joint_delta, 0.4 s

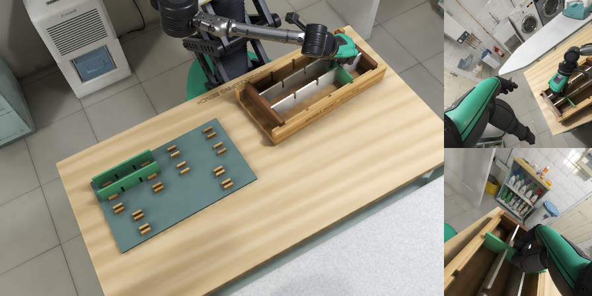R joints 104 21 -98 70 132 -63 -56, 542 37 67, -8 5 -100, -9 99 5, 1, tips 14 38 124, 23 54 125, 6 53 126, -10 43 56, -22 42 51. L joints 133 45 -72 102 90 -105 56, 457 149 384, 0 0 -100, -100 0 0, 96, tips 15 12 123, 21 -106 124, 4 -106 125, -13 -107 122, -28 -104 102. Torso joints 205. Camera 1148 -562 1038, -48 18 -86, 50 86 -9

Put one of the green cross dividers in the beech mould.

R506499483498515509490504t500498500i500502500m500502500r500500500l500500501
